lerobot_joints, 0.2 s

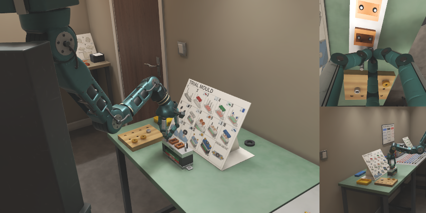R joints 20 22 85 -27 -82 -139, 489 -195 109, -8 4 -100, -43 90 7, 5, tips 0 -10 152, 9 5 152, -11 6 152. Torso joints 831. Base. Camera -632 -500 746, 88 26 -39, 25 -97 -7
{"j1.pos": 19.6, "j2.pos": 22.0, "j3.pos": 84.9, "j4.pos": -26.6, "j5.pos": -82.2, "j6.pos": -138.5, "grip.pos": 4, "thumb_x.pos": 0.0, "thumb_y.pos": -10.2, "thumb_z.pos": 152.1, "index_x.pos": 8.6, "index_y.pos": 5.0, "index_z.pos": 152.5, "middle_x.pos": -10.9, "middle_y.pos": 6.3, "middle_z.pos": 151.9, "t1.pos": 830.6, "forward.pos": 0.0, "left.pos": 0.0, "turn_left.pos": 0.0}

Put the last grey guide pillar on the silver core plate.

{"j1.pos": 19.6, "j2.pos": 22.1, "j3.pos": 84.8, "j4.pos": -26.5, "j5.pos": -82.2, "j6.pos": -138.6, "grip.pos": 0, "thumb_x.pos": -1.0, "thumb_y.pos": -5.0, "thumb_z.pos": 148.9, "index_x.pos": -0.7, "index_y.pos": 1.8, "index_z.pos": 148.1, "middle_x.pos": -0.4, "middle_y.pos": -0.7, "middle_z.pos": 145.7, "t1.pos": 830.6, "forward.pos": 0.0, "left.pos": 0.0, "turn_left.pos": 0.0}
